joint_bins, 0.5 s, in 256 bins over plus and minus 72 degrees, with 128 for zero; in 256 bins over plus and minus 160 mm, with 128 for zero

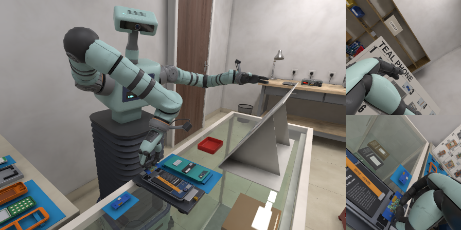R joints 124 52 -124 104 -117 100 -58, 509 -246 48, 0 0 -100, 8 -100 0, 1, tips 15 29 90, 16 46 92, 5 38 53. L joints 23 76 0 112 90 -15 103, 567 298 277, 40 -90 17, -91 -37 16, 81, tips 13 10 103, 18 -89 104, 3 -89 105. Torso joints 194. Base. Camera 889 -545 393, -65 68 -34, 71 70 2

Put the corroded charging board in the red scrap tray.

129 112 135 124 130 129 127 0 128 128 128 128 128 128 128 128 128 128 128 128 128 128 128 128 255 128 128 128 128 128 128 128 128 128 128 128 128 128
